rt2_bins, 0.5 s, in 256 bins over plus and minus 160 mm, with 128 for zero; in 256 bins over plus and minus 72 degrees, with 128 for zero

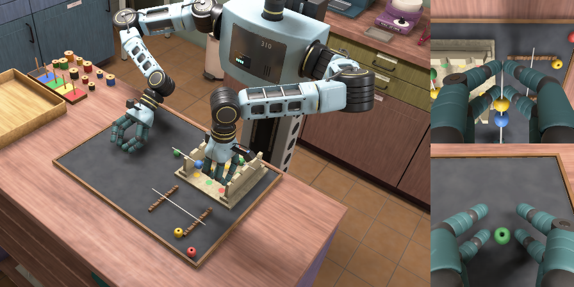R 525 -185 41, 79 0 -62, 0 -100 0, 32, tips 19 -24 131, 19 24 131, -19 24 131, -19 -24 131. L 516 172 143, 0 5 -100, 100 0 0, 0, tips 19 8 131, 19 -8 131, -19 -8 130, -19 8 131. Base. Camera 1174 576 949, -62 -41 -67, -61 79 8

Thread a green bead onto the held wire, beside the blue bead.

0 128 128 127 128 128 128 182 128 128 128 128 128 128 128 128 128 128 128 128 128 128 128 128 128 128 255 128 128 128 128 128 128 128 128 128 128 128 128 128 128 128
